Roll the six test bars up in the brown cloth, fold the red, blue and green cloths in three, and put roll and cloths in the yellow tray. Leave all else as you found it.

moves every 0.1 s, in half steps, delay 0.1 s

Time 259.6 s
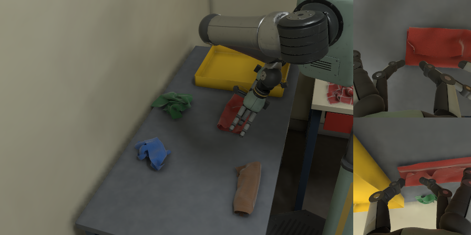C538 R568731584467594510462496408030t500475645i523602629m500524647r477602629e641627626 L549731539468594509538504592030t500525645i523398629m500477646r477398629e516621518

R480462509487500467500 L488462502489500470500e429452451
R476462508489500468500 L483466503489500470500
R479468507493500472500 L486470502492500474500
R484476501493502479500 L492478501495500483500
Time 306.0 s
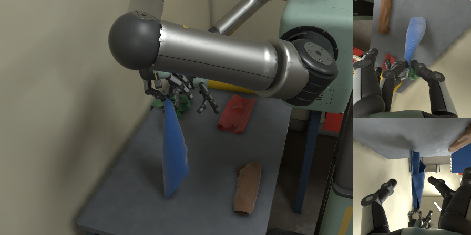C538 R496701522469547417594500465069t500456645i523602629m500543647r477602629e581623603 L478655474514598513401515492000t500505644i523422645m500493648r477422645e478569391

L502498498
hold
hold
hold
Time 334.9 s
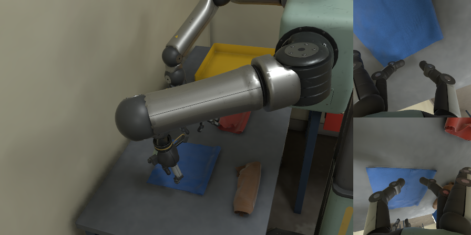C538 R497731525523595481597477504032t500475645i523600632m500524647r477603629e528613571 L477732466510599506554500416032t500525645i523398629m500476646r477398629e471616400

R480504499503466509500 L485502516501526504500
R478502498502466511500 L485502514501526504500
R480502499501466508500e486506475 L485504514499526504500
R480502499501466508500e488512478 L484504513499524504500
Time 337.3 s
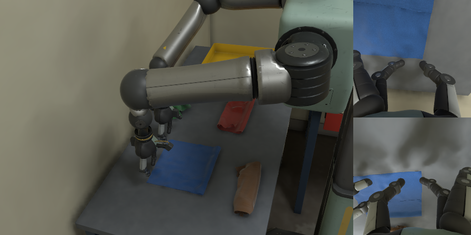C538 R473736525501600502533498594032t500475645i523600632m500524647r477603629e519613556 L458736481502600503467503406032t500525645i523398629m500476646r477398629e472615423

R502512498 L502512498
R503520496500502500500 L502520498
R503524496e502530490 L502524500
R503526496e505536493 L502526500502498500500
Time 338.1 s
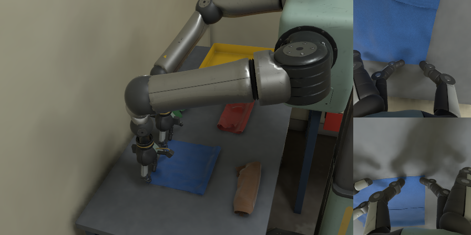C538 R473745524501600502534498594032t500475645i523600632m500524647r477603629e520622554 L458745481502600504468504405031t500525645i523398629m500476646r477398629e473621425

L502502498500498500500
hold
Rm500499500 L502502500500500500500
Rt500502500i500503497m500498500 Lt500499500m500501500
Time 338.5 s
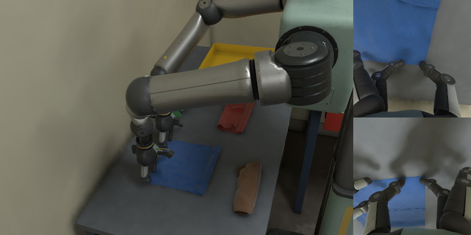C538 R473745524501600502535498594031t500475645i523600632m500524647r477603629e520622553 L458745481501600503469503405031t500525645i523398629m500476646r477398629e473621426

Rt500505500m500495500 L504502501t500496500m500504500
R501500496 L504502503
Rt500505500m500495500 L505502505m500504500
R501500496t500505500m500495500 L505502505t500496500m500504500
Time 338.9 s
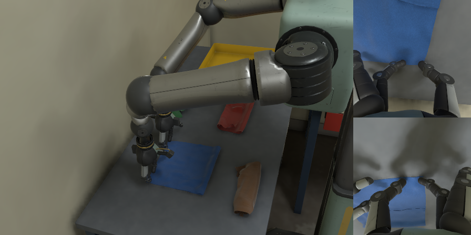C538 R473745523501600502534498594022t500479645i523599632m500519646r477603629e520622553 L458745481501600503469503405024t500521644i523398629m500480646r477398629e474621426

R501500496t500505500 L505500505m500504501
R501500496t500505500m500496500 L505500505t500497501m500504501
R503500496t500505500m500496500 L505500505t500497501m500505500
R503500496t500505500m500496500 L505500505t500496501m500505500
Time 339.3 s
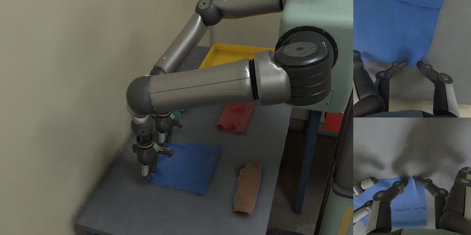C538 R472745523501600502534498594013t500484645i523599632m500515646r477603629e519623552 L459745482501600503469503405017t500518645i523398629m500484647r477398629e474621427

R503500496t500505500m500496500 L505502505t500496500m500506500
R501500496t500505500m500496500 L505502505t500495500m500505500
R501500496t500505500m500496500 Lt500495500m500506500
R501500496t500505500m500496500 L504502503t500495500m500506500
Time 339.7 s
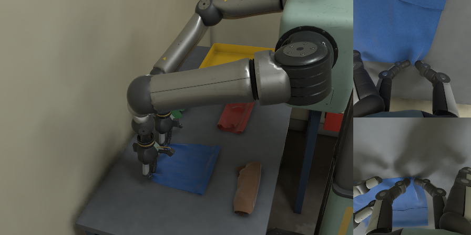C538 R472745521501600501534498594004t500489645i523599632m500510646r477603629e519623552 L459745483501600503469504405006t500513645i523398629m500490647r477398629e474622427

R501502496t500505500m500495500 L504502503t500495500m500506499
R501502496t500506500m500495500 L504502503t500495500m500507499
R501502496t500506500m500499500 L504502503t500495500m500506499
Rt500505498i500503497m500492497r500499501 L504502503t500497500m500506499
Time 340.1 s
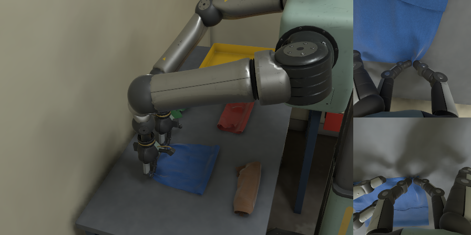C538 R472744521501600502534498594002t500492646i523599632m500511648r477603629e519623551 L459745484501600503469504405000t500511646i523398629m500493648r477398629e474622428

R501504496t500513494i500501499m500480491r500497503 Lt500495498m500508497r500500501
Rt500519490i500498502m500470484r500494505 L504502501t500487494i500505504m500519490r500503503
Rt500520489i500495504m500468482r500493506 Lt500481490i500506505m500528483r500506505
R502502500i500494504r500493505 Lt500479489i500506505m500530481r500506505
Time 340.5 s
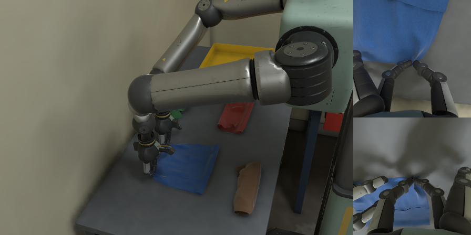C538 R472744520501600502534498594000t500493645i523595636m500509647r477597634e519623550 L460745484501600503469504405000t500510645i523402633m500493647r477401632e474622428

Ri500494504m500470483r500494505 Li500506505r500506505
Ri500495503r500493505 Li500506505r500506505
R506494499i500493504r500493504 L507494497500500502500i500507505r500507505
R511486498502500502500i500493504 L511486496499500504500i500507504r500507505
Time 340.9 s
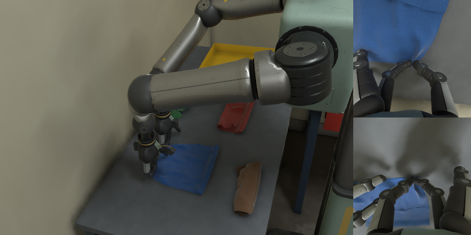C538 R472744520501600502534498594000t500493645i523589640m500509647r477590639e519623551 L460745484501600503469503405000t500510645i523408637m500493647r477407637e474622428

R515476494503500507500i500493504r500495503 L517476495499500506500i500507504r500506504
R524470492503500509500i500494503r500493504 L521470493501500508500i500507504r500506504e494494477
R528470491503500509500 L528470493503500509500i500507504r500504502e493494468
R532474489503500509500i500497501r500496502 L533474487503500509500i500507504e494494475
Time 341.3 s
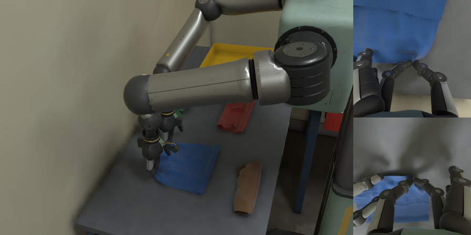C538 R476739519495600504534498594000t500493645i523581644m500509647r477582643e520618556 L464739483496600504468502405000t500510645i523416642m500493647r477414642e472619423

R532476489503500509500i500497501r500498501 L530476489503502509500r500501501
R534478490503502509500r500498501 L533478487503502509500r500503502
R537482488503502509500i500498501 L535482488502500511500r500503501
R537486488505500509500 L537484488504500511500r500499499
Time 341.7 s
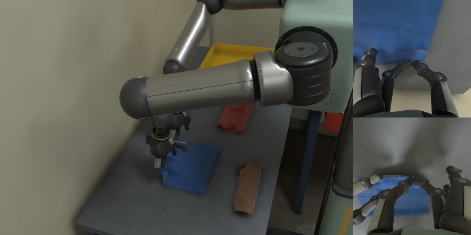C538 R483734517489599506535498594000t500493645i523578645m500509647r477580645e522615561 L470735481489599506468502405000t500510645i523421645m500493647r477417644e471617418

R539488486504500511500 L537488486504500511500r500499499
R539490484504500511500 L537490484504502511500r500502501
R539492486504500511500 L539492486504502511500
R541494487504500511500 L539494486504500513500e500502500
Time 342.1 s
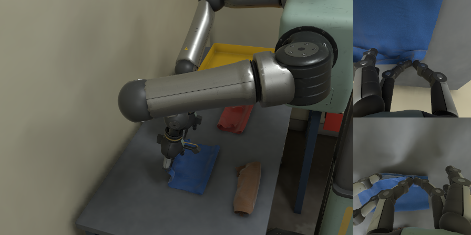C538 R491732514479597510535498594000t500493645i523577645m500509647r477580645e523614563 L479732477480597510467503406000t500510645i523421645m500493647r477418644e471617414

R541498487506500513500 L539498486504500515500r500502501e501506506
R541502487506500515500 L539502486504502515500e501512504
R539506486506500515500 L539506484504502515500e503518507
R539508486506500513500 L539508486506500515500r500501500e504522511
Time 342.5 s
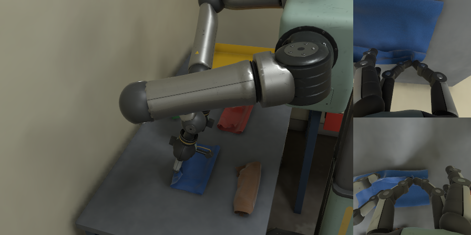C538 R498733511470595513535498594000t500493645i523577645m500509647r477580645e522617561 L486733475470595513466502406000t500510645i523421645m500493647r477420644e472619415

R539510486506500513500e500536486 L539510488506500515500e506528511
R539512488506500513500e508550491 L537512486504500513500r500501500e510540502
R539516488506500513500e507550485 L537514488504502513500r500502501e514550492
R537518488506500513500 L535516488504502513500e515548496
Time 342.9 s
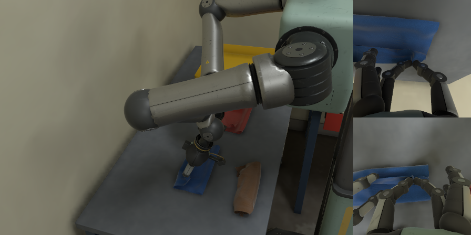C538 R506735509461591516535498594000t500493645i523577645m500509647r477580645e523626558 L493736472461591516465502406000t500510645i523421645m500493647r477421645e474627416

R537516486504502513500 L535516486504500513500
R535516488504502511500 L533516487504500513500
R528514491505500509500 L528514491502500511500
R519510493503500507500 L521510493503500507500
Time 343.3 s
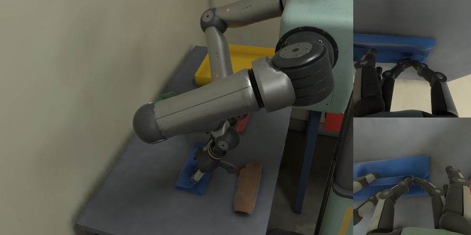C538 R513739506454586519535498594000t500493645i523577645m500509647r477580645e523635551 L500739469453586519465502406000t500510645i523421645m500493647r477422645e477637417

R512504498501500504500
hold
L502498500
hold
hold
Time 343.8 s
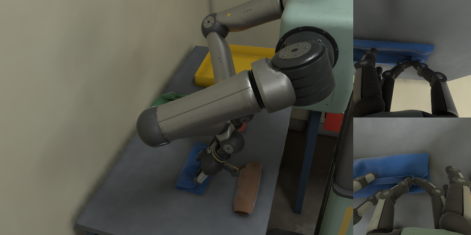C538 R514739506453586520536498593000t500493645i523577645m500509647r477580645e524637550 L500740469453586520465502406000t500510645i523421645m500493647r477422645e478638418

hold
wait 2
L502498498t500480490
R504498503t500511493i500506497m500478488r500505497 L503498496t500487493i500495497m500521487r500494497
R506496503t500496498i500516491m500497496r500513493 L501498494t500501498i500485491m500502496r500486492
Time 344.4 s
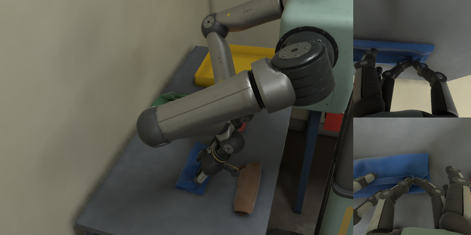C538 R514739506453586520536498593000t500493645i523580644m500509647r477582644e524637550 L501740469453586520465502406000t500510645i523419644m500493647r477420644e478638417

R508496503t500484500i500517490m500511500r500519487 L501496494t500513499i500483489m500486499r500477485
R506496503t500482500i500514491m500515500r500517488 L503496496t500516500i500485490m500483500
R506498503t500484501i500512491m500516502 L503496496t500515501i500488491m500483501r500488491
R506498503t500492500i500509493m500508500r500507494 L503498494t500508501m500492501r500494495
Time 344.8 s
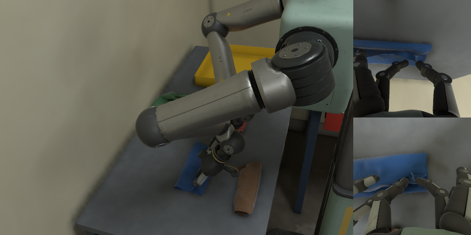C538 R514739507453586520536498593025t500478645i523596634m500521646r477598634e524637551 L500739468453586520465502406025t500522645i523402633m500479646r477400631e477637416

R506498503m500502500 L503498494t500503500
R505496505r500504496 L503496496
R505496505 L503496496
R506496503 L503496496
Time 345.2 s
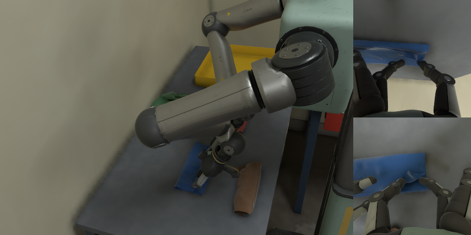C538 R515739508453586520536498593030t500475645i523602630m500523646r477600632e524636552 L500739466453586520465502406031t500525645i523397629m500476647r477397629e477637416

R506496501r500504496 L503496494
R504498501r500504496
hold
hold
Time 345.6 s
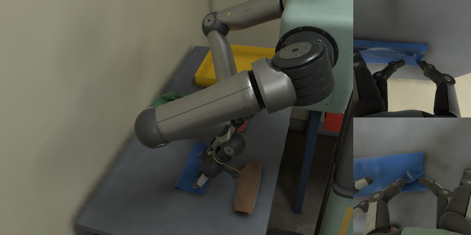C538 R515739508453586520536498593030t500475645i523602630m500523646r477600632e524636552 L500739466453586520465502406031t500525645i523397629m500477647r477397629e477637415

hold
hold
hold
L502498500
L502498502
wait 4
R512496498 L509496495
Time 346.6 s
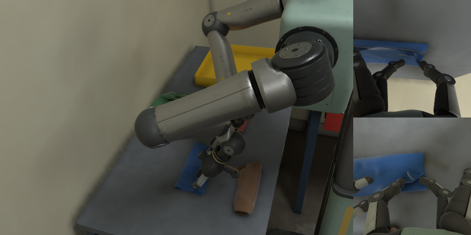C538 R515739508453586520536498593030t500475645i523602630m500523646r477600632e524636552 L500739466453586520465502406031t500525645i523397629m500477647r477397629e477637415

R521492495 L518492489e507514493
R532486493e491502472 L527488482e517532481
R536482492e468476438 L534482481e530558454
R530478493e458456424 L529478487e546574433
